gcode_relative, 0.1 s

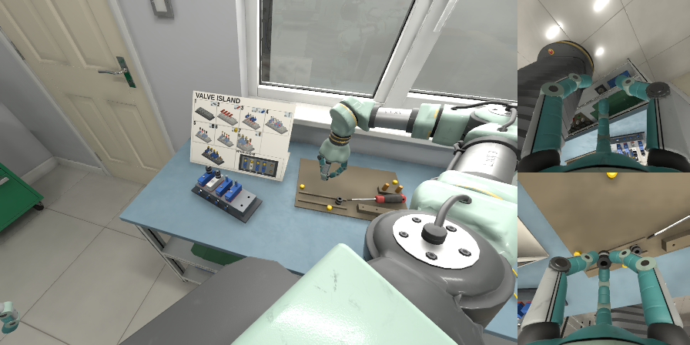R 332 -546 871, 0 -1 -100, -97 23 0, 18, tips 0 -17 146, 15 8 146, -14 9 146. L 391 289 960, -1 1 -100, 86 51 0, 41, tips 0 28 146, 25 -14 147, -25 -15 147. Base. Head -38 46. Camera 88 -51 1390, 55 -43 -72, -61 -79 0

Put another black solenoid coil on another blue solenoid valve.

T1 G91 G1 X13.3 Y20.2 Z5.0 A0.0 B0.0 C0.0 S3.2
T2 G91 G1 X0.0 Y0.0 Z0.0 A0.0 B0.0 C0.0 S41.6
